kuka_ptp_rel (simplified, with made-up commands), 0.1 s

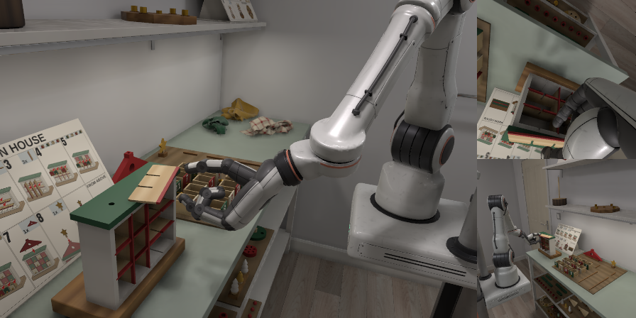R joints -62 8 128 -101 48 -48, 509 356 1097, 100 -6 2, 4 29 -96, 23, tips 21 35 177, 22 97 178, 9 62 105, -14 57 94, -30 56 84. Torso joints 568. Base. Camera 232 948 1427, 27 -88 -38, -94 -32 7

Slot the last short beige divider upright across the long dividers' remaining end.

PTP_REL {A1 1.58, A2 -0.52, A3 0.87, A4 -0.96, A5 -2.99, A6 -5.16}
GRIP(23.0)
